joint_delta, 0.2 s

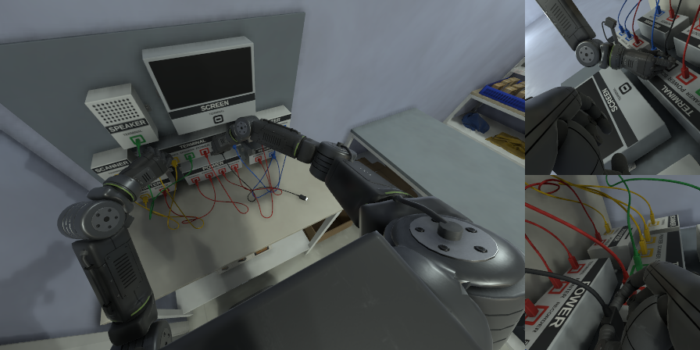R joints 59 27 -62 65 83 -46 -79, 668 -96 1059, 54 0 -84, 1 100 0, 7, tips 14 25 91, 15 53 92, 6 38 53, -8 36 47, -18 35 43. L joints 11 2 -6 130 33 -63 -102, 539 98 1239, 98 5 -18, -5 100 0, 14, tips 14 -21 90, 14 -58 91, 5 -37 62, -8 -34 55, -18 -33 50. Torso joints 913. Base. Head -25 52. Camera 121 -31 1576, 56 -26 -79, -42 -91 0

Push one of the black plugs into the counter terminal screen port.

R504494497493497498497493t504526482i506474478m500500500r500500500l500500500 L500500500499500500500501t500500500i500500500m500500500r500499499l500500500 B500500500
